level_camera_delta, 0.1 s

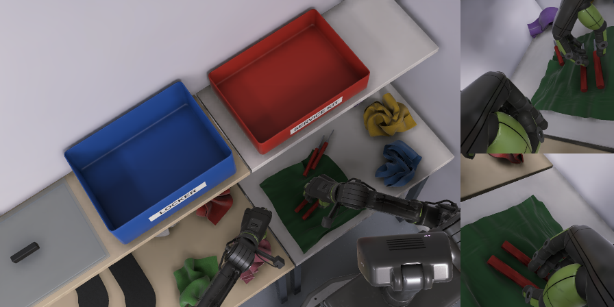R 78 1896 591, -3 100 -4, -78 0 63, 18, tips 15 31 124, 21 63 125, 4 63 125, -13 64 122, -28 66 109. L -74 1846 515, 8 97 25, -33 26 -91, 0, tips 21 -44 80, 17 -48 125, 7 -44 75, -10 -40 66, -22 -38 60. Base. Camera 1932, -9 92 37, 100 10 0

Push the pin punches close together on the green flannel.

R500505500500500500501t500500500i500500500m500499500r500500500l500500500 L501497491499503500500t501500500i500499501m499501501r500500500l500500500 B500500500
